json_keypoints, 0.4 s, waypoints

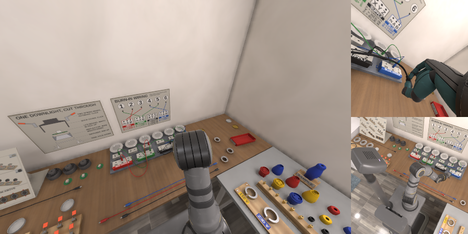R 474 -190 135, 32 -19 -93, 80 -48 37, 1, tips 14 30 90, 15 49 91, 5 38 53. Base. Camera 19 122 757, 75 -34 -57, -42 -91 0
{"arm": {"points": [436.1, -167.7, 246.7, 465.5, -185.0, 131.1, 482.5, -195.2, 139.0], "thumb": [14.0, 29.6, 90.1], "index": [15.2, 49.3, 91.2], "middle": [5.4, 37.8, 52.6]}, "base": [0.0, 0.0, 0.000]}

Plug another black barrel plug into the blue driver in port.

{"arm": {"points": [458.8, -180.8, 259.5, 510.8, -183.6, 150.9, 522.4, -198.0, 158.7], "thumb": [16.0, 39.6, 85.6], "index": [17.2, 39.8, 85.7], "middle": [5.4, 37.9, 52.3]}, "base": [0.1, -0.1, 0.000]}
